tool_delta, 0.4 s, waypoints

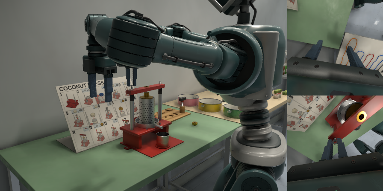R -51 199 1038, 0 100 0, 97 0 26, 14. L -133 183 755, 0 100 0, 70 0 -71, 70. Base. Camera 485, 0 24 97, 100 0 0

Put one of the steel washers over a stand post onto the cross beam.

R500501514501500501497 L500500500500500498500 B500500500
